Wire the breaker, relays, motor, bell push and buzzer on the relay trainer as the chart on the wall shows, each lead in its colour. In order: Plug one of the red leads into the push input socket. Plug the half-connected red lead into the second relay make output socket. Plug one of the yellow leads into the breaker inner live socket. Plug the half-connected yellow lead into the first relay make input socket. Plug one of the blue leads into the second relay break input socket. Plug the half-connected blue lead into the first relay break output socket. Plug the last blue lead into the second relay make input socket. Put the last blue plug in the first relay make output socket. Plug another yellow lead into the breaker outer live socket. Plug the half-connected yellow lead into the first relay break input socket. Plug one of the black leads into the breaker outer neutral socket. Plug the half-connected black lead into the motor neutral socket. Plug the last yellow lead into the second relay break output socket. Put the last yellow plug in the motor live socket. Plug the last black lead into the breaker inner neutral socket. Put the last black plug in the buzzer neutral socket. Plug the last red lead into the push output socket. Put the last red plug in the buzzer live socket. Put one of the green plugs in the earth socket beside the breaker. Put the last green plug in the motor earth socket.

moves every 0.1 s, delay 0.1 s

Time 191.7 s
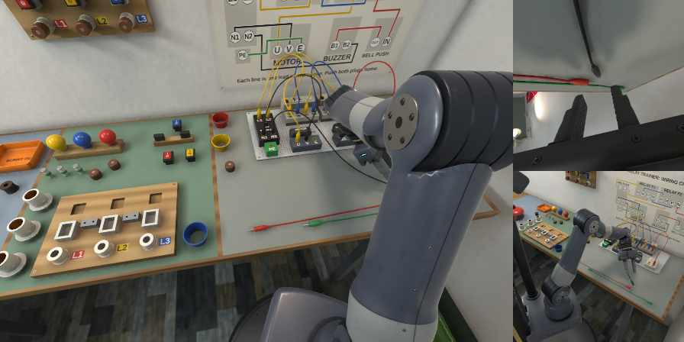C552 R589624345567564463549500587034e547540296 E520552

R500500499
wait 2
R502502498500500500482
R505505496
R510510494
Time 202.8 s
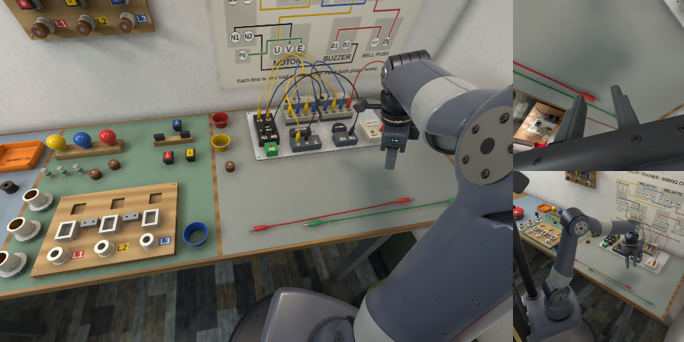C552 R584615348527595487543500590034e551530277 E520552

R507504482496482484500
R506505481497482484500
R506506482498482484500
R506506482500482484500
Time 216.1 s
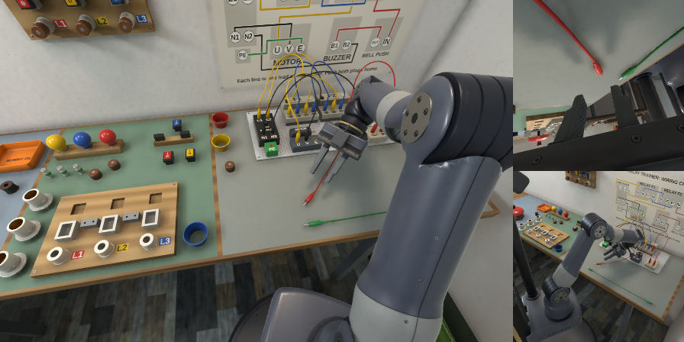C552 R539623340450565443575500434034e555543300 E520552

R500500499
hold
hold
R500502497500499500482
R498506495
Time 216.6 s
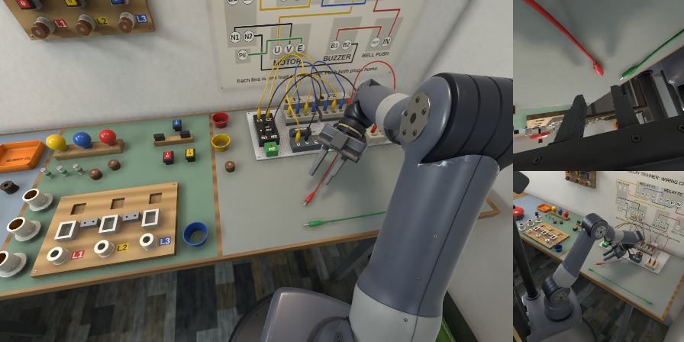C552 R538623340449564442575500434034e555543301 E520552

R495510491501499500500
R494514488501499500500
R494515487500499500500
R495515489500499500500
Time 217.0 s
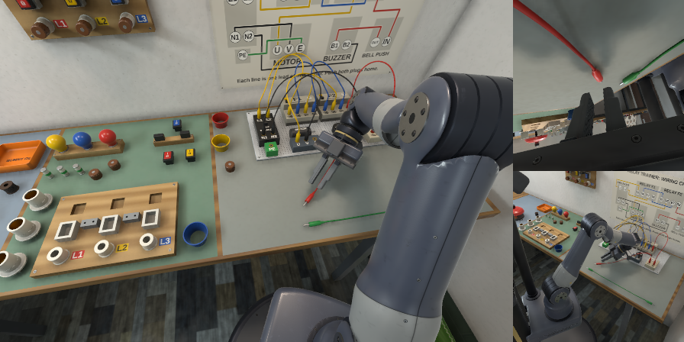C552 R536628336450564442576500435016e554543301 E520552

R496513492500499500500
R497511495
R498508497
R499505498
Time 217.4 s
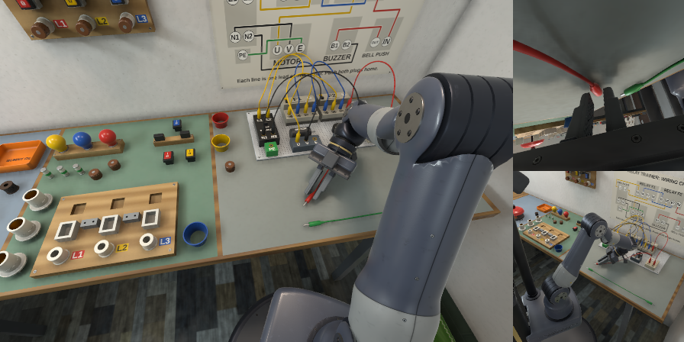C552 R534634333451564441577500436016e553544302 E520552

R500502498
R501501499
R501501499500500500484
hold
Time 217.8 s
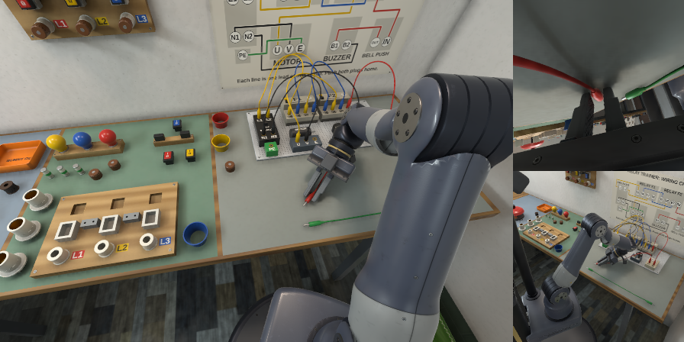C552 R534635332451564441577500436016e553544302 E520552

hold
hold
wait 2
R500497500
R500492501501500499500
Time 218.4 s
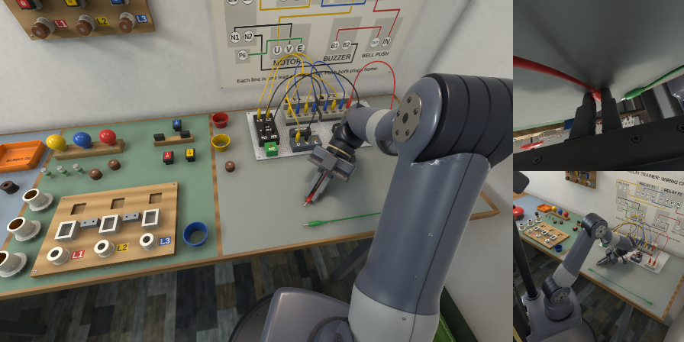C552 R534635332451564441577500436010e553544302 E520552

R501483501502499498500
R502474501504498497500
R502466501508496495500
R503461501511493492500
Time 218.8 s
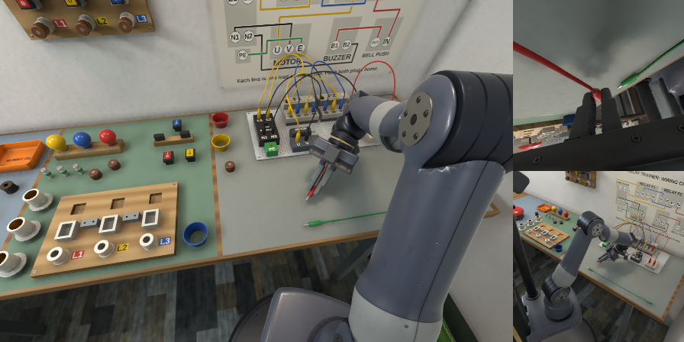C552 R535627333455569443578500438010e552541298 E520552

R504458503515492489500
R505457505518491488500
R507457508519490488500
R510459511520490488500
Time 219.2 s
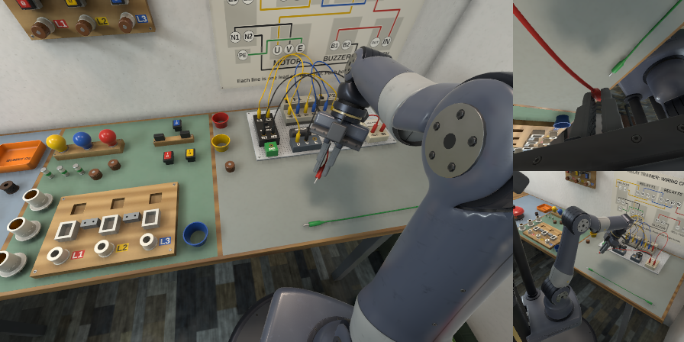C552 R536611335471585455585500447010e547532282 E520552

R514465517521490489500
R518471523521490490500
R522483528521490491500
R524492532522490492500
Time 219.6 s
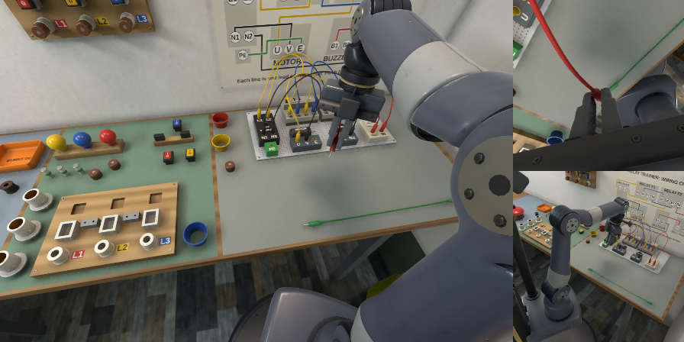C552 R543594344494599485593500462010e545528270 E520552

R525503533522490492500
R526513534522490493500
R525519533523491494500
R524522531524491495500
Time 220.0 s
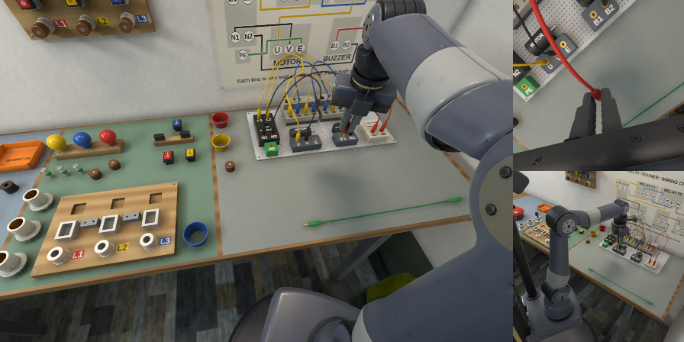C552 R554597359504598518597500477010e546527266 E520552

R521523528523490496500
R520523527522491497500
R517525524520492498500
R513528522517493499500
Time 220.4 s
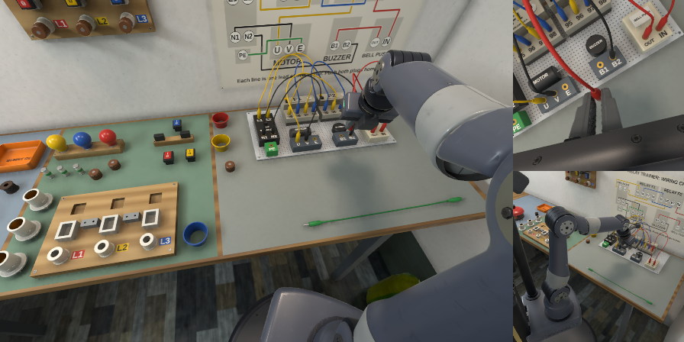C552 R563606372505587550600500491010e547527264 E520552

R509528520513495499500
R506526519508497500500
R501519518504499500500
R499511516
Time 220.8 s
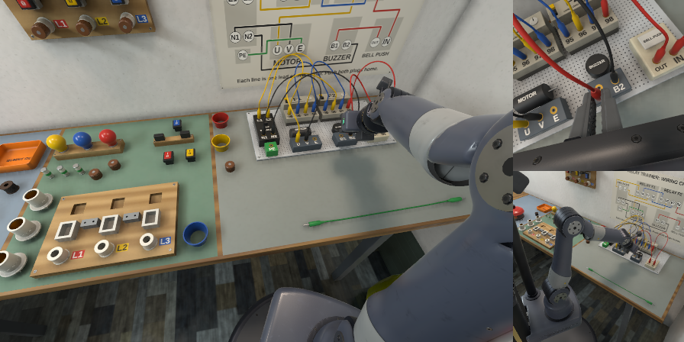C552 R566617380501578563600500498010e550529271 E520552

R498505511
R499503506
R499501503
hold
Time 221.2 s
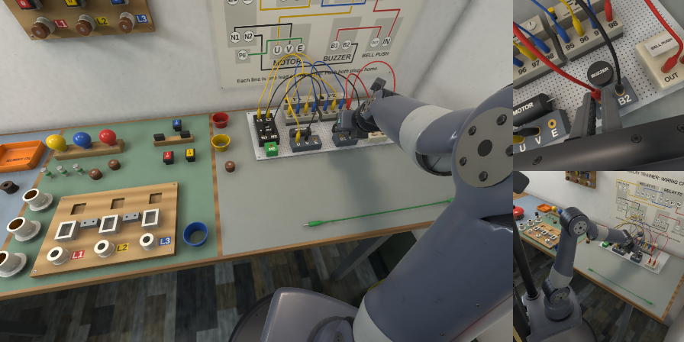C552 R565620386502577564600499498010e551530277 E520552

hold
hold
R501502498
R501504498501500500500
R500504499
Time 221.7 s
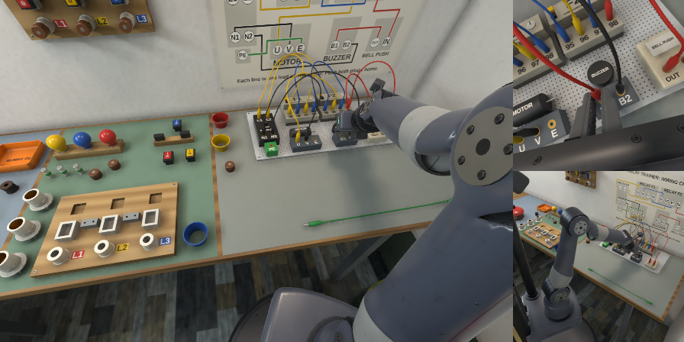C552 R565621385502577564600500498010e551531278 E520552

R500504499
R500504499
R501503499
R500502499
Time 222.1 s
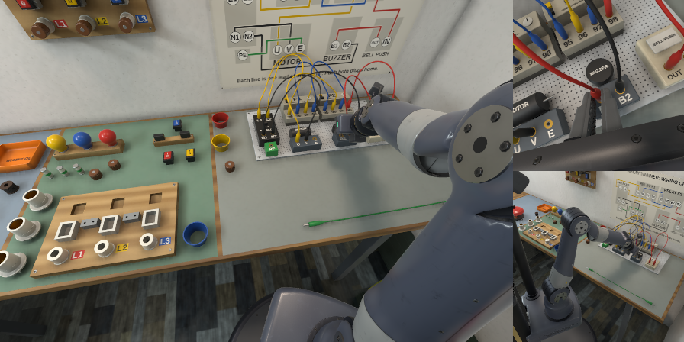C552 R565623385502576565600499498010e551531278 E520552

hold
hold
hold
R500500500
R500501500
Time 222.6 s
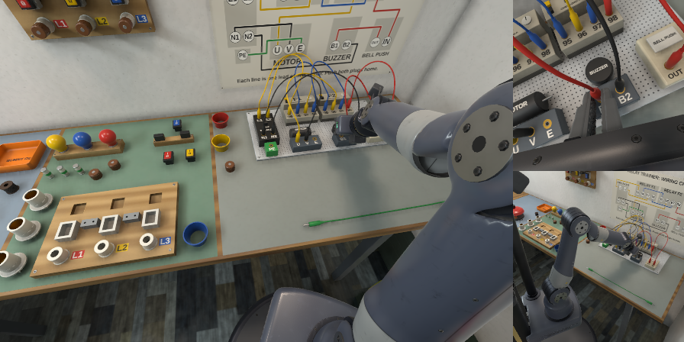C552 R565623385502576565600499498010e551531279 E520552

R500502499
hold
hold
hold
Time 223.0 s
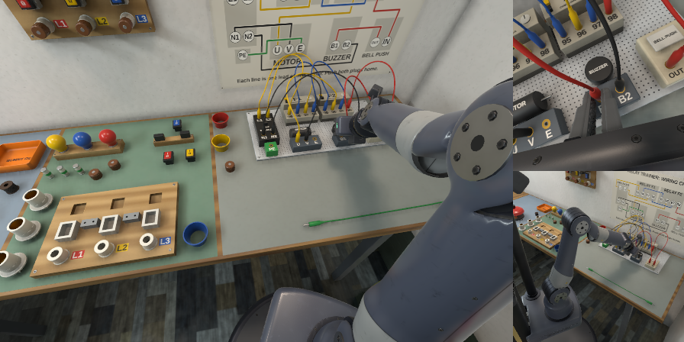C552 R565624385502576565600499498010e551531279 E520552

hold
hold
R500497500
R500494500
R500488498499500501500
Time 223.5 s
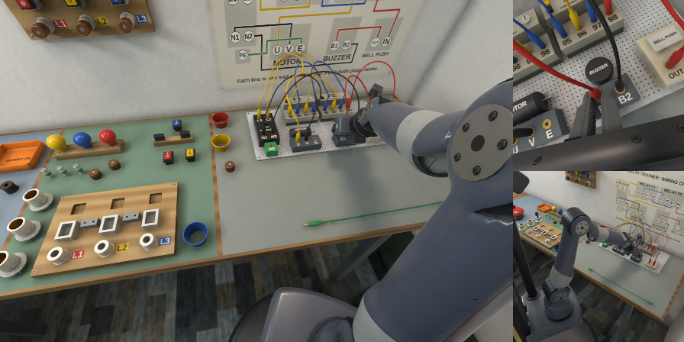C552 R565624385502576565600499498010e551531279 E520552

R499481496498501501500
R496474492494502500500
R492469487490504500500
R489471480485507501500
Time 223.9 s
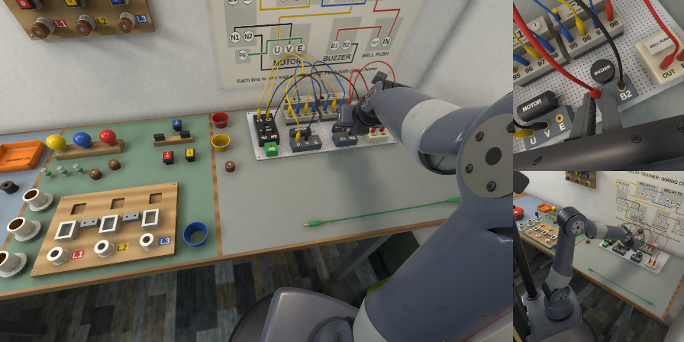C552 R563614383503580559600500496010e550530275 E520552

R487478475480509502500
R486491473477510503500
R484502471477510504500
R483509471477510506500
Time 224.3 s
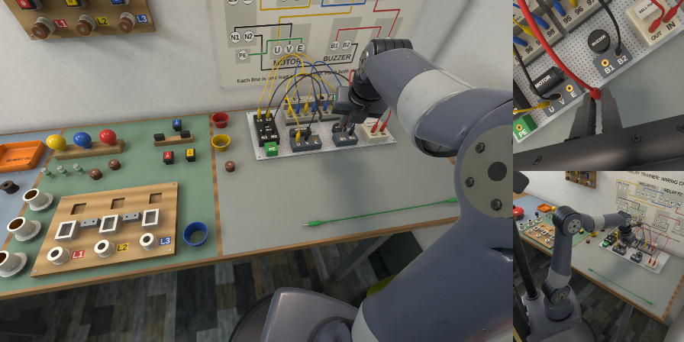C552 R558607372506594532598500482010e547529272 E520552

R483513471477510507500
R483515471477509507500
R483515471477509508500
R484514471477510509500
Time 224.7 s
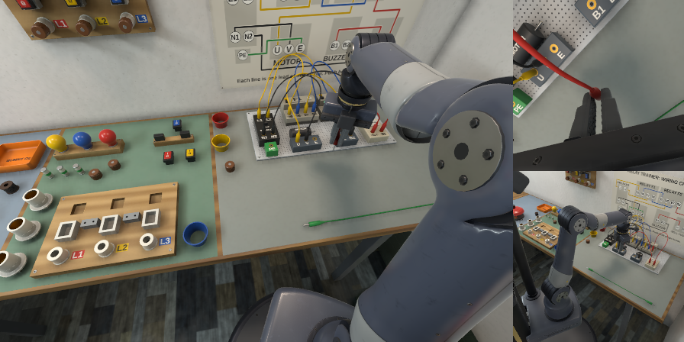C552 R551612361501600503595500469010e547531278 E520552

R484513472478510510500
R484513472478510511500
R484513472479510511500
R484514472480510512500
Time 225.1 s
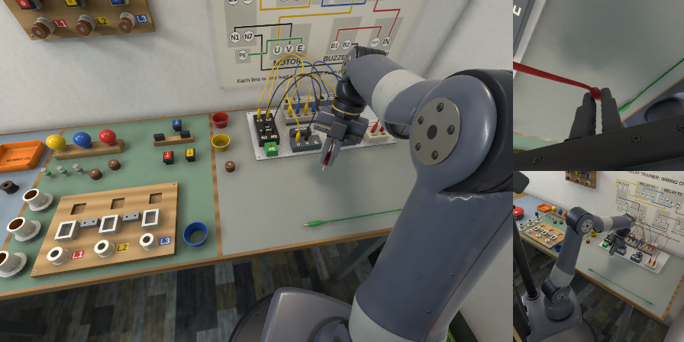C552 R543618347482593467588500453010e548534287 E520552

R484514472480510512500
R485515474481509512500
R487516477484508512500
R490517482488507510500
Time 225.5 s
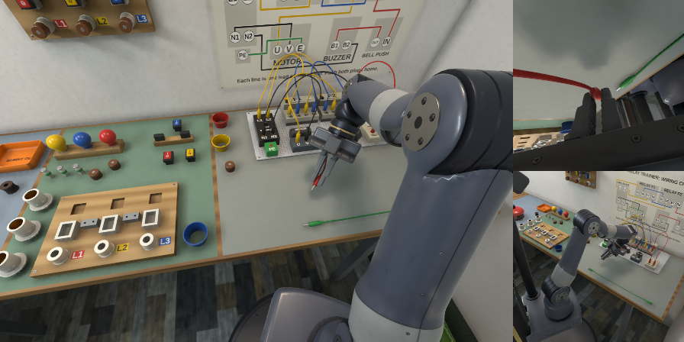C552 R537624337464577448582499442010e550538294 E520552

R493516487492505507500
R496516492496502504500
R499515497
R501510499500500500500
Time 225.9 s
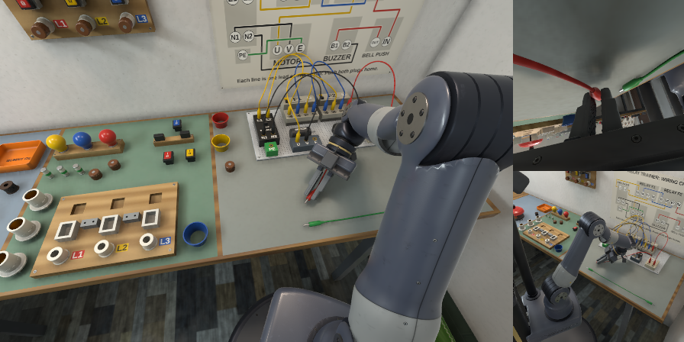C552 R533632331451564441577500436010e552542299 E520552

R501507499500500500510
hold
hold
hold
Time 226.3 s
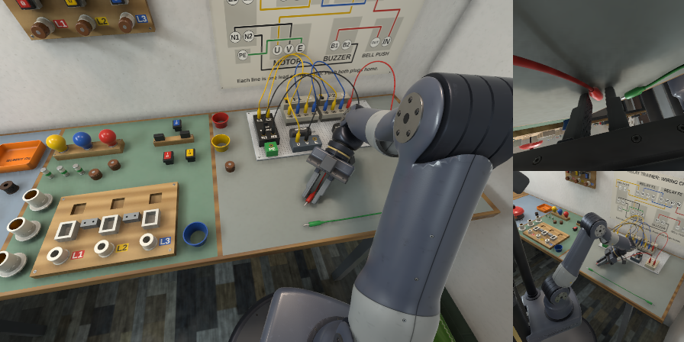C552 R533635331451564441577500436020e553543301 E520552

hold
hold
R500498500
R501494501
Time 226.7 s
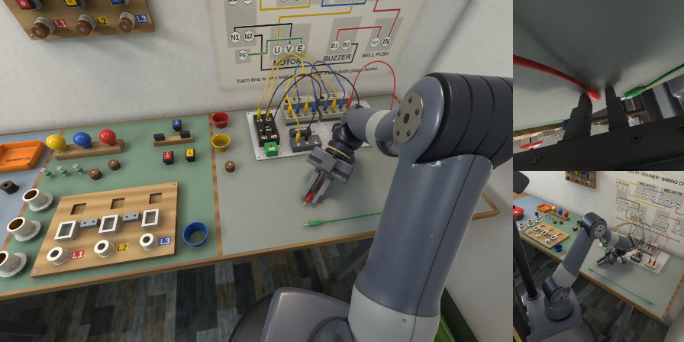C552 R533635331451564441577500436020e553543301 E520552

R503490503500500500514
R506484507
R509481512
R510481513
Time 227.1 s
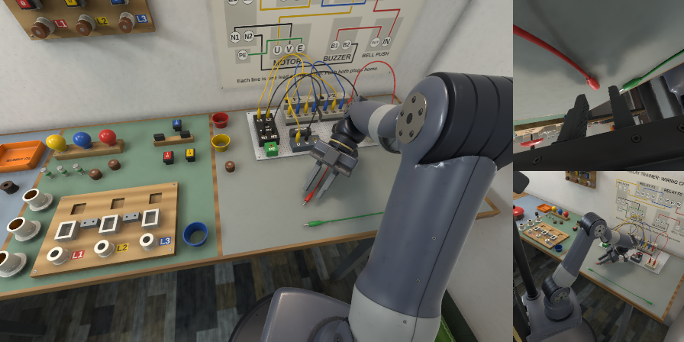C552 R535630334451564441577500436033e553543300 E520552

R509483513
R507487510
R505492506
hold
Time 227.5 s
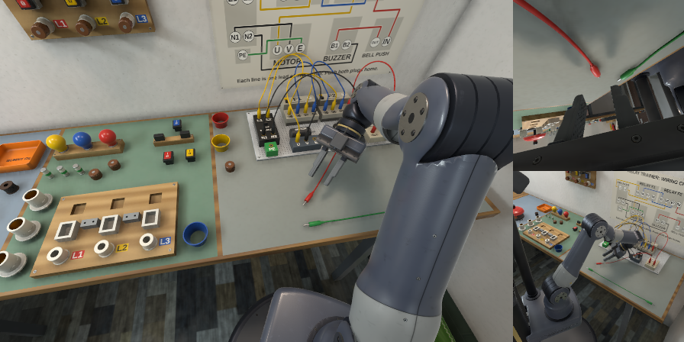C552 R539623339451564441577500436034e554544301 E520552

R501498500
hold
hold
R498503497500500500482
R497506495
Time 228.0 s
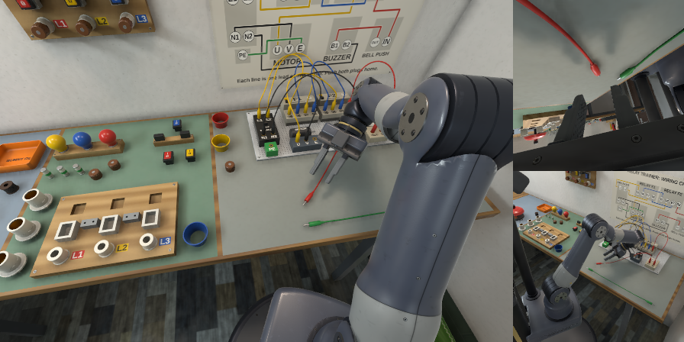C552 R539623340451564441577500436034e555544302 E520552

R494510491500499500500
R492514489
R492516488500499500500
R493515489
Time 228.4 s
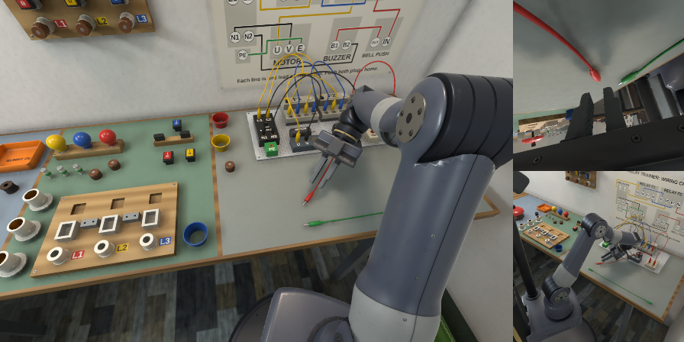C552 R536627337451564440577500437016e554544302 E520552

R494514492501499500500
R496511495
R499508497
R500505498
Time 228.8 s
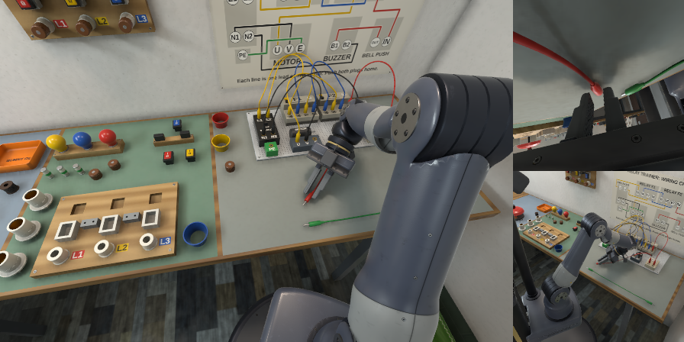C552 R534634333452564440578500438016e553544302 E520552

R500503499
hold
hold
R500500499500500500484
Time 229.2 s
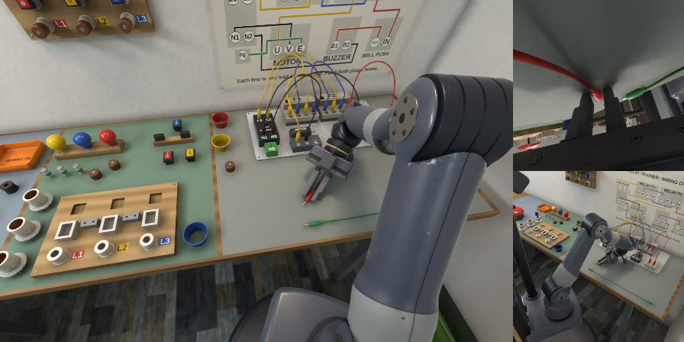C552 R534635333452564440578500438016e553544303 E520552

hold
hold
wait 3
R500496500
R501491500
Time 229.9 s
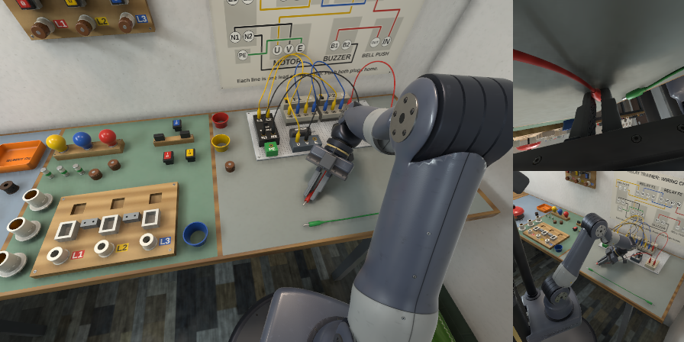C552 R534635333452564440578500438010e552544303 E520552

R501483500502499498500
R502475501504498497500
R502466501508496494500
R503461502511494492500
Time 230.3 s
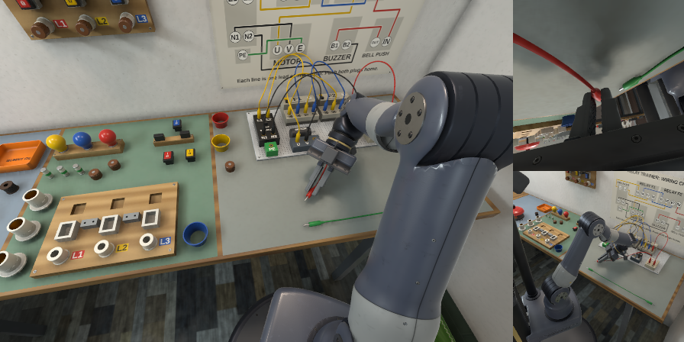C552 R534628333455567441579500439010e552541298 E520552

R503458503515492490500
R505457504518491488500
R507457507520491488500
R510460512520490489500
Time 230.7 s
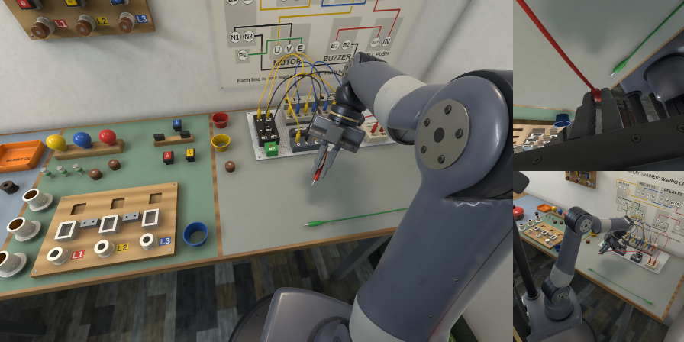C552 R536611335472585454586500448010e547532282 E520552

R515465518521490490500
R518472522521491490500
R522482527521491491500
R525492531522490492500
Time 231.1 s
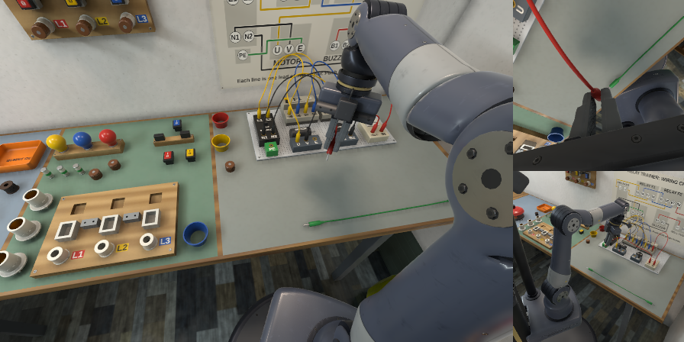C552 R541595343492598481592500461010e545528270 E520552

R526503533522490492500
R526512533523491493500
R525519533523491494500
R524522531524491495500
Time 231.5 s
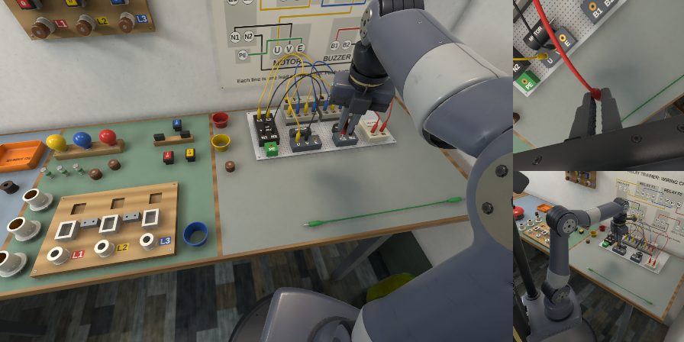C552 R552596357504599514597500476010e546527266 E520552

R522523529523490496500
R520523526522491497500
R517525523520492498500
R514528521518493499500
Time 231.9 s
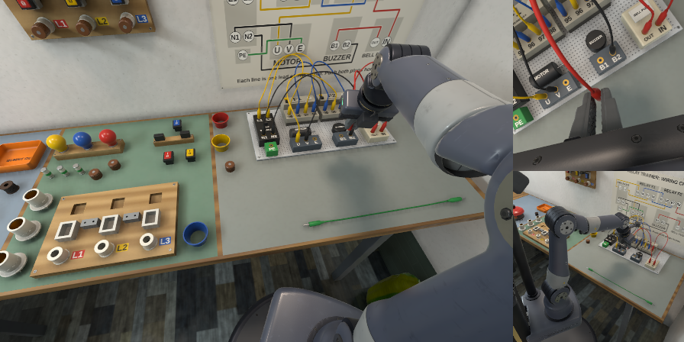C552 R562605371505588546599500490010e547527264 E520552

R509528520513496500500
R505525519508498500500
R501519518
R499511516
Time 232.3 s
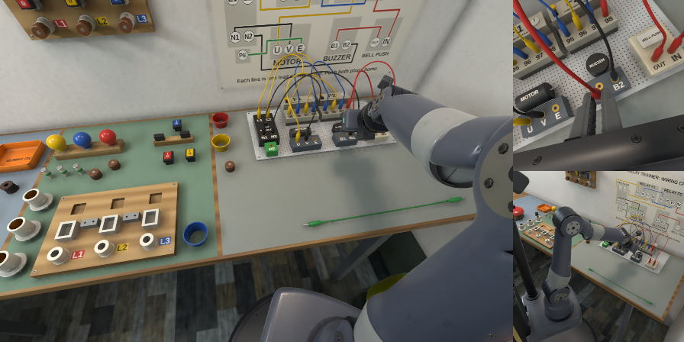C552 R565617380502577563600500498010e550529271 E520552

R498506511501500500500
R499503506
R500501503
R500500501
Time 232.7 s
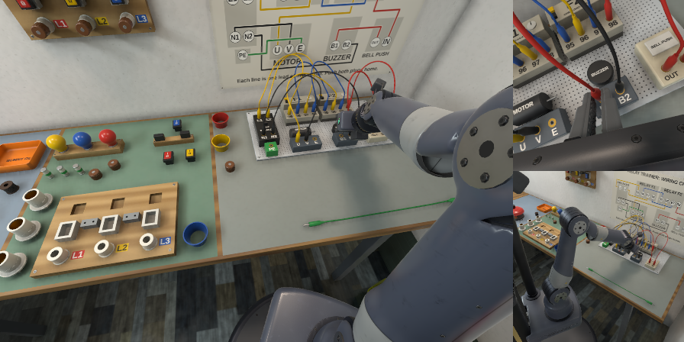C552 R565620385502576564600500498010e551530277 E520552

hold
hold
R500501498
R500504498
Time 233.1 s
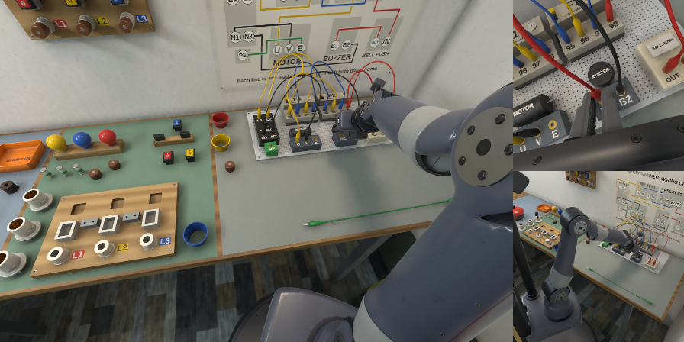C552 R565620386502576564600500498010e551531277 E520552

R500504499
R501504499
R501504499
R500504499
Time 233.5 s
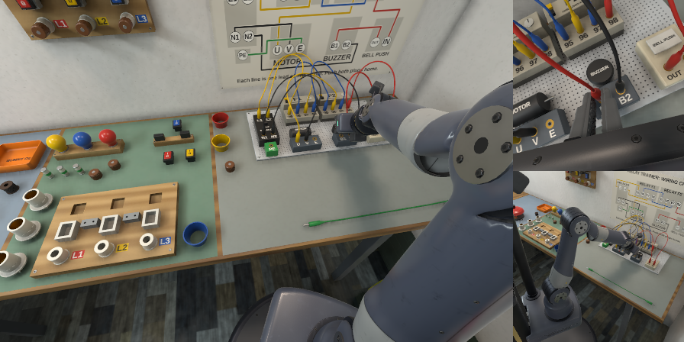C552 R565622385502576564600500498010e551531278 E520552

R500502499
hold
hold
R500506499
R500511499
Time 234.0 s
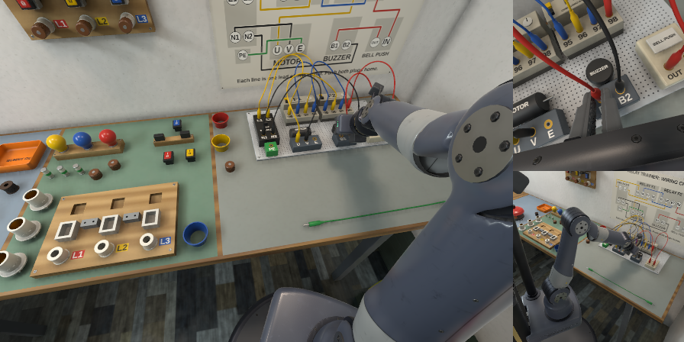C552 R565623385502576565600500498010e551531278 E520552

R500516499
R500517499
R500519500
R500515500
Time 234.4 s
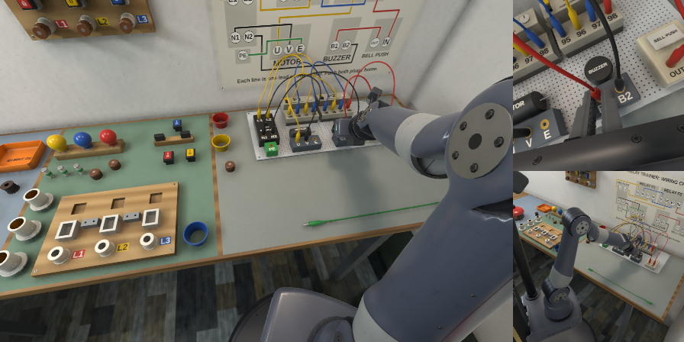C552 R565625386502575566600500498010e551532281 E520552

R500512499
R500509499
R500503499
R500498499
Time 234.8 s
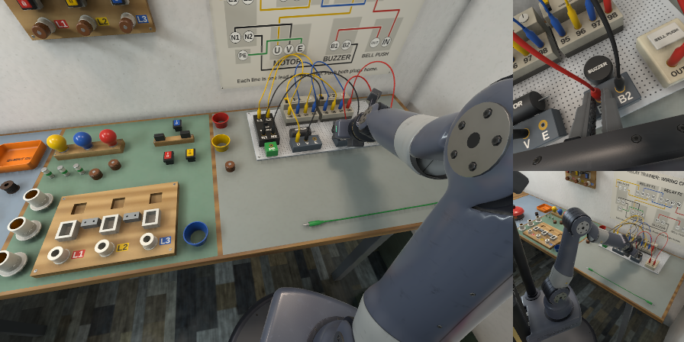C552 R565626386502574567600500498010e551532281 E520552

R500497499
hold
hold
hold
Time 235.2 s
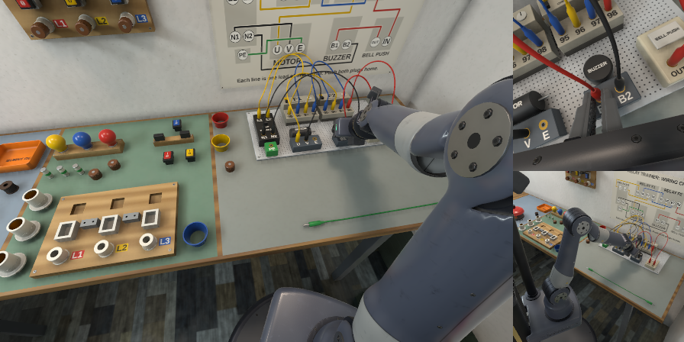C552 R565626385502577564600500498010e551532280 E520552

R500497499500500500510
R500497499500500500507
hold
hold
hold
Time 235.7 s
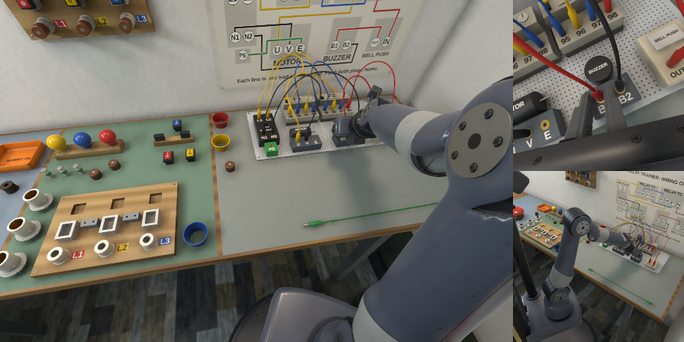C552 R565625386502577564600500498017e551531280 E520552

R500501499
hold
R500499498
R500496497
R501491494
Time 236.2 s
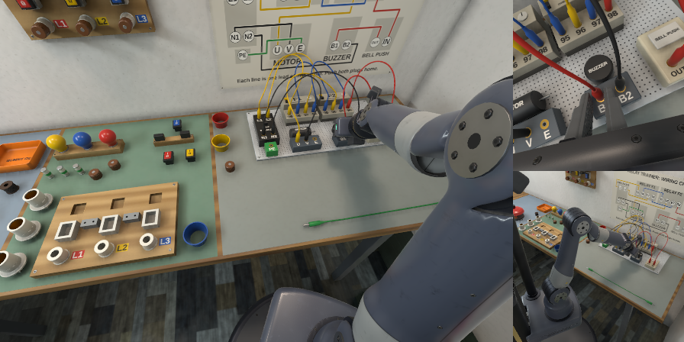C552 R565625385502577564600500498017e551531280 E520552

R500485490
R499479486499501500500
R498477483496503501500
R496477480493506501500
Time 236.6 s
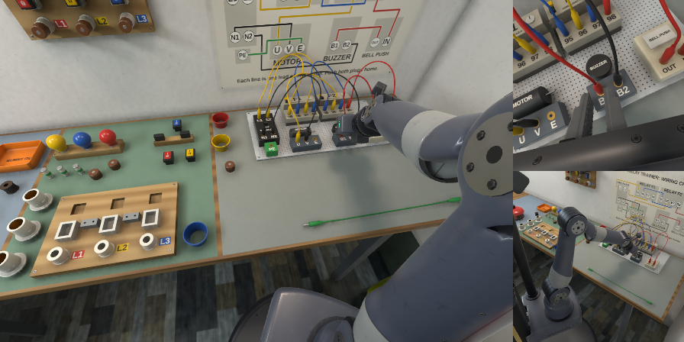C552 R565619381502577564600500497017e550529273 E520552

R494479478489509501500
R493484476485513502500
R492490475483515503500
R492496474483516504500
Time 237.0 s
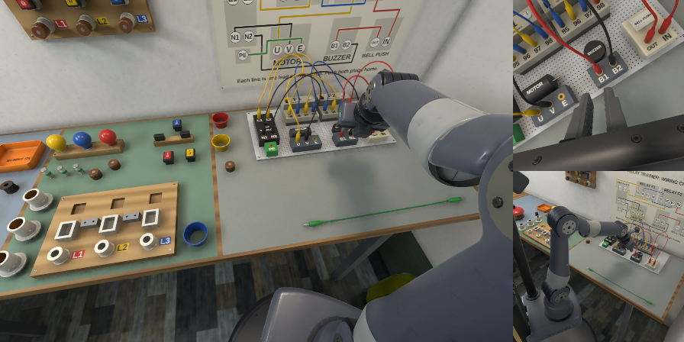C552 R563611373507585553599500487017e547527266 E520552

R491501474483516506500
R491504474482516507500
R491506474483515508500
R491506474483515509500
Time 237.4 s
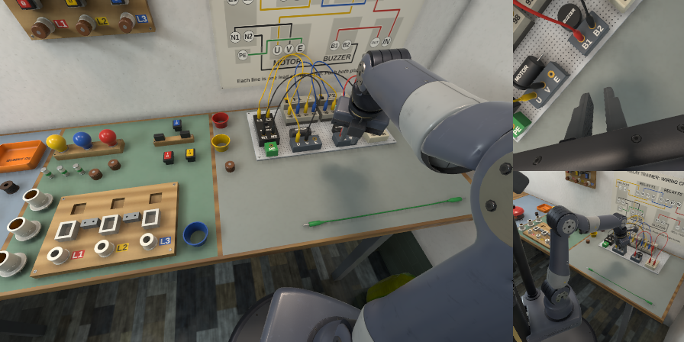C552 R559610362511596527593500463017e547527267 E520552

R491505475484516509517
R491505475485516510500
R491506474486515512500
R491506475486515513500
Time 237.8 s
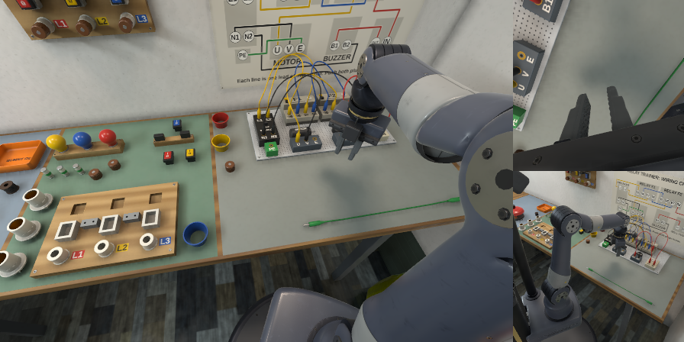C552 R554613350499600499579500439029e547528270 E520552

R491505475487516513500
R491504475488516514500
R491504475488516515500
R492505475489515515500
